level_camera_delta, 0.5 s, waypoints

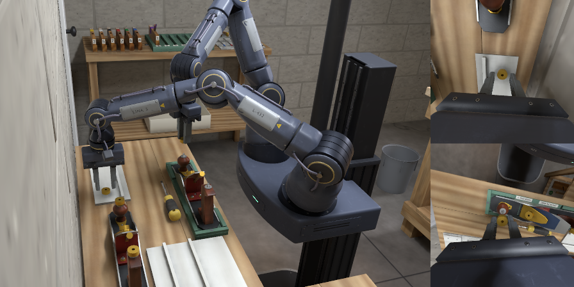R -61 613 1186, 0 100 0, 57 0 -82, 24. L -277 712 1054, 0 100 0, -95 1 -31, 33. Base. Camera 1612, 3 47 88, 100 -6 0

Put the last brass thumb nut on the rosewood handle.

R500500500500500500477 L501513499500500500467 B500500500
